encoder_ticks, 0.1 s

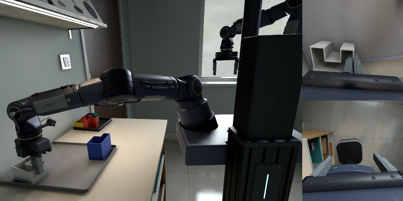R joints -28 14 5 102 -18 76 39, 367 -84 299, 0 0 -100, 0 -100 0, 110. L joints -43 -65 -101 51 -65 77 -108, -152 751 45, 0 0 -100, -36 -93 0, 2. Torso joints 524. Base. Camera -675 339 431, 96 2 -27, 1 -100 -3
1730,2208,2106,3206,1838,2915,2496,110,1563,1306,900,2626,1305,2930,814,2,524,0,0,2048

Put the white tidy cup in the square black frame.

1730,2208,2106,3206,1838,2915,2495,110,1568,1316,905,2626,1311,2940,812,0,524,0,0,2048
